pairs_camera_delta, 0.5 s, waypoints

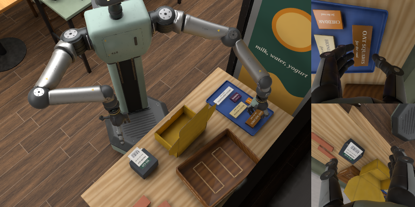R -172 149 1612, 22 71 67, 1 -69 72, 126, tips 0 -75 145, 23 74 147, 0 74 147, -23 74 147. L 601 59 1778, 14 56 82, 71 52 -47, 44, tips 0 32 145, 23 -30 146, 0 -30 146, -23 -30 146. Base. Camera 1646, -5 -52 -85

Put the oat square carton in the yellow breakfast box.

R: position x=+0 y=+1 z=+0 index index_x=+0 index_y=+0 index_z=+0 middle middle_x=+0 middle_y=+0 middle_z=+0 ring ring_x=+0 ring_y=+0 ring_z=+0 | L: position x=+5 y=+24 z=+38 rotation rx=+2.6 ry=-5.8 rz=+1.4 grip=+20 thumb thumb_x=+0 thumb_y=+10 thumb_z=+0 index index_x=+0 index_y=-11 index_z=+0 middle middle_x=+0 middle_y=-10 middle_z=+0 ring ring_x=+0 ring_y=-10 ring_z=+0 | base forward=+0 left=+0 turn_left=+0.0
